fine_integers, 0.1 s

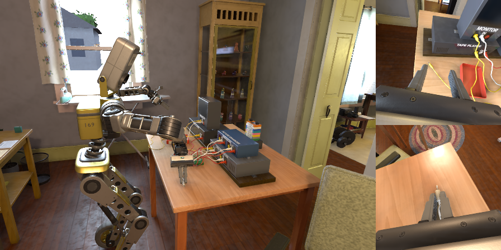R 337 -366 818, -13 -68 -73, -98 19 0, 9. L 454 366 999, 74 -20 -64, -26 -96 0, 47. Base. Camera 27 -1261 1409, 33 89 -31, 94 -34 2
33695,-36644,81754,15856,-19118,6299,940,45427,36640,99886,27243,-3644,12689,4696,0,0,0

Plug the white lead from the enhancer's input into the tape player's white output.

33693,-36656,81762,15860,-19126,6302,0,45425,36640,99881,27244,-3643,12687,4696,0,0,0
